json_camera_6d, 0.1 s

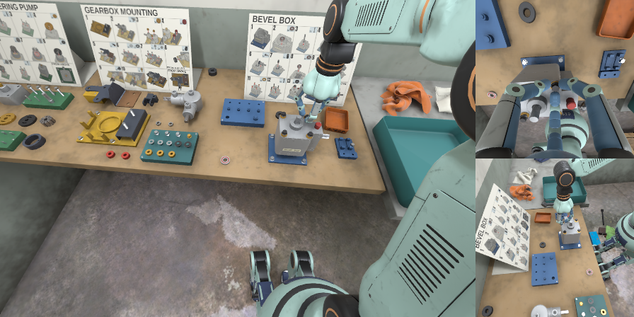R 216 -136 580, 0 53 85, 77 54 -34, 16, tips 0 -16 146, 14 8 147, -14 8 147. Camera 560, 0 -53 -85
{"arm": {"position": [0.216, -0.136, 0.580], "rotation": [0.636, -0.652, 0.412, 0.772, 0.540, -0.336], "gripper": 0.016, "thumb": [0.000, -0.016, 0.146], "index": [0.014, 0.008, 0.147], "middle": [-0.014, 0.008, 0.147]}}

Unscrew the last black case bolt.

{"arm": {"position": [0.216, -0.136, 0.580], "rotation": [0.629, -0.657, 0.415, 0.777, 0.534, -0.333], "gripper": 0.008, "thumb": [0.000, -0.011, 0.146], "index": [0.009, 0.005, 0.147], "middle": [-0.009, 0.005, 0.147]}}
